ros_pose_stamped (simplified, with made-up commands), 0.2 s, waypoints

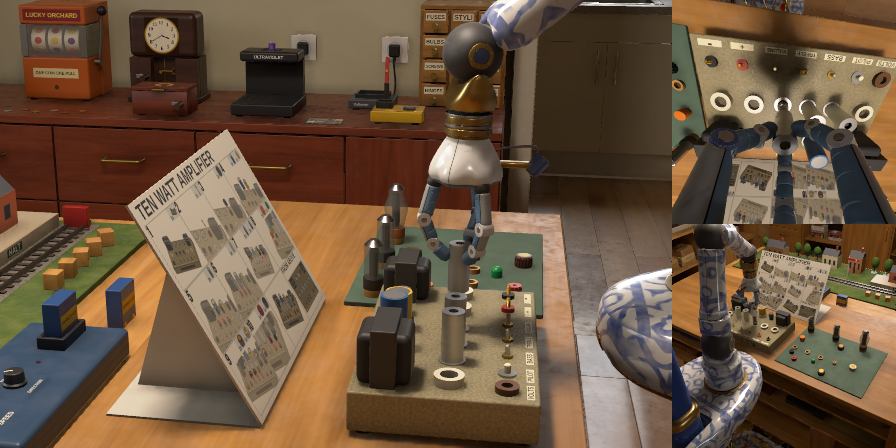R 416 149 165, 2 4 -100, 38 92 4, 20, tips 0 -17 145, 16 9 146, -16 11 146. Base. Camera 341 1435 594, 17 -94 -30, -98 -18 0
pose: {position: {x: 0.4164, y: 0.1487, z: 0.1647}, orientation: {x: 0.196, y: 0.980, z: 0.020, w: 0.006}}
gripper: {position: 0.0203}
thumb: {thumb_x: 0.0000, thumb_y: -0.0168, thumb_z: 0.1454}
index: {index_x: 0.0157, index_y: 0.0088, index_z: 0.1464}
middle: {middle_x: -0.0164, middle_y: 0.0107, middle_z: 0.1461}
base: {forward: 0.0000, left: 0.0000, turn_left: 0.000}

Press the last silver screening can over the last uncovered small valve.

pose: {position: {x: 0.4165, y: 0.1489, z: 0.1546}, orientation: {x: 0.196, y: 0.980, z: 0.010, w: 0.005}}
gripper: {position: 0.0059}
thumb: {thumb_x: 0.0000, thumb_y: 0.0082, thumb_z: 0.1305}
index: {index_x: -0.0185, index_y: -0.0099, index_z: 0.1185}
middle: {middle_x: 0.0181, middle_y: -0.0069, middle_z: 0.1201}
base: {forward: 0.0002, left: 0.0000, turn_left: 0.001}
